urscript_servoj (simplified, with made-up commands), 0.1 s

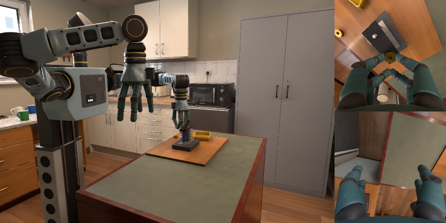R joints 128 59 -113 90 -71 101 119, 481 -339 1144, 0 0 -100, 0 100 0, 112, tips 19 -66 131, 19 66 131, -19 66 131, -19 -66 131. L joints 93 35 -93 92 -88 89 6, 505 133 989, 0 0 -100, 63 -77 0, 16, tips 19 16 131, 19 -16 131, -19 -4 128, -19 5 128. Torso joints 719. Base. Camera 730 -904 1253, -27 95 -18, 96 27 -1
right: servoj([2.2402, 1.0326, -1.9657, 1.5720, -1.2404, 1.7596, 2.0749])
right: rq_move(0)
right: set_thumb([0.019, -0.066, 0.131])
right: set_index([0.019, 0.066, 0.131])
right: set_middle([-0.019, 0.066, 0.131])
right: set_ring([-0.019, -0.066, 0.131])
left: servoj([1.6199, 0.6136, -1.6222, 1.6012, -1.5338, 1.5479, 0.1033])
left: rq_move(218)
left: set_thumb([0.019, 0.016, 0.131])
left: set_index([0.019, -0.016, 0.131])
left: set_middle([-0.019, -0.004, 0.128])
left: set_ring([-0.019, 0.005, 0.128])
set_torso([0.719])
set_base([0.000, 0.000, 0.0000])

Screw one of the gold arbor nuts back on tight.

right: servoj([2.2405, 1.0329, -1.9657, 1.5735, -1.2407, 1.7594, 2.0759])
left: servoj([1.6121, 0.6554, -1.6101, 1.6380, -1.5437, 1.5564, -0.5207])
left: rq_move(252)
left: set_thumb([0.019, -0.009, 0.118])
left: set_index([0.019, 0.021, 0.109])
left: set_middle([-0.019, 0.021, 0.110])
left: set_ring([-0.019, -0.021, 0.110])
set_base([0.000, 0.000, 0.0002])
